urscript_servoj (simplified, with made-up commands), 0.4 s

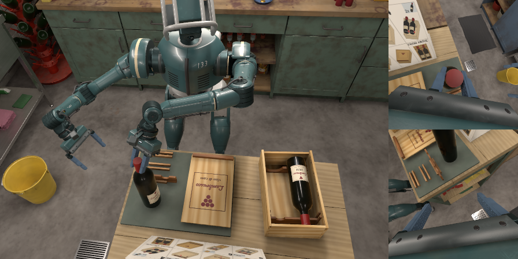R joints 35 58 -8 95 -87 100 -50, 466 -351 168, 19 54 -82, 94 -33 0, 110. L joints 112 1 -96 72 -92 66 45, 564 -115 283, 50 -27 -82, -50 -87 -2, 33. Torso joints 330. Base. Camera 1056 194 1158, -60 -12 -79, -13 99 -5
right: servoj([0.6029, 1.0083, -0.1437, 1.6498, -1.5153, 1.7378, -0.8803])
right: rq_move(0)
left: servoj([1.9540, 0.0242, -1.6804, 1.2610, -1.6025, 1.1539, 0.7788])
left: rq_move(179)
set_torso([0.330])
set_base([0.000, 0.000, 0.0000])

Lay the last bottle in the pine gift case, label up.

right: servoj([0.5983, 1.0105, -0.1402, 1.6540, -1.5137, 1.7360, -0.8797])
left: servoj([2.0097, -0.0672, -1.7360, 1.2160, -1.6503, 1.2630, 1.1051])
left: rq_move(254)
